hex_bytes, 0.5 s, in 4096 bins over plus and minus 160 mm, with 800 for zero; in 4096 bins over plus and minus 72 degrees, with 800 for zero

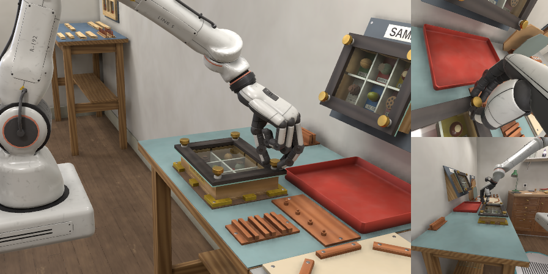R 174 463 1159, 0 100 0, 93 0 -36, 19, tips 21 46 177, 34 87 178, 9 87 178, -14 57 94, -31 55 85. Base. Camera 555, 0 33 94, 100 -1 0

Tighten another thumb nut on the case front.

8167FF8088047F5CB7FDE8199167A87EA7697D17F47787C28017FF7A18118117B3800800800
